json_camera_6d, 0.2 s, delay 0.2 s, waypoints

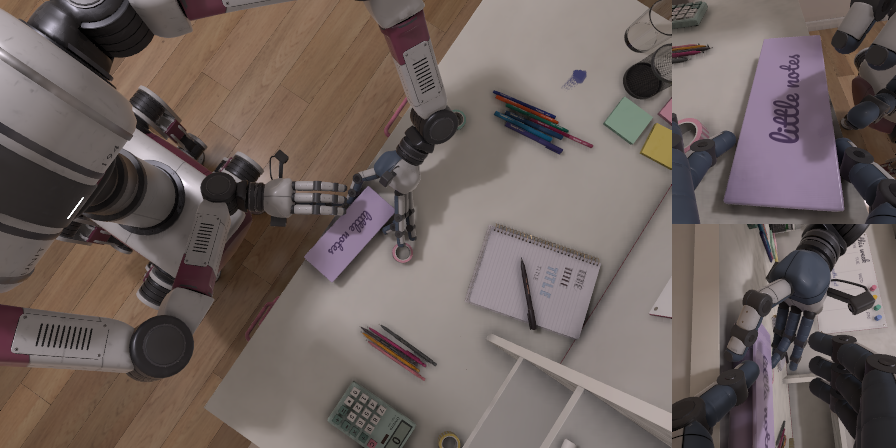R 1 -47 928, 100 5 6, 6 -2 -100, 43, tips 0 -31 144, 23 30 147, 0 30 147, -23 30 147. L 72 -24 964, -47 73 49, -75 -63 22, 83, tips 0 51 145, 23 -94 137, 0 -50 146, -23 -100 131. Camera 983, 0 -9 -100
{"right": {"position": [0.001, -0.047, 0.928], "rotation": [0.044, -0.999, 0.026, 0.062, -0.023, -0.998], "gripper": 0.043, "thumb": [0.000, -0.031, 0.144], "index": [0.023, 0.030, 0.147], "middle": [0.000, 0.030, 0.147], "ring": [-0.023, 0.030, 0.147]}, "left": {"position": [0.072, -0.024, 0.964], "rotation": [-0.471, 0.266, -0.841, -0.746, -0.629, 0.219], "gripper": 0.083, "thumb": [0.000, 0.051, 0.145], "index": [0.023, -0.094, 0.137], "middle": [0.000, -0.050, 0.146], "ring": [-0.023, -0.100, 0.131]}}

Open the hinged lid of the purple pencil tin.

{"right": {"position": [0.001, -0.046, 0.930], "rotation": [0.042, -0.999, 0.034, 0.036, -0.032, -0.999], "gripper": 0.043, "thumb": [0.000, -0.030, 0.144], "index": [0.023, 0.030, 0.147], "middle": [0.000, 0.030, 0.147], "ring": [-0.023, 0.030, 0.147]}, "left": {"position": [0.072, -0.024, 0.965], "rotation": [-0.470, 0.266, -0.842, -0.746, -0.629, 0.218], "gripper": 0.078, "thumb": [0.000, 0.047, 0.145], "index": [0.023, -0.103, 0.130], "middle": [0.000, -0.045, 0.146], "ring": [-0.023, -0.103, 0.129]}}
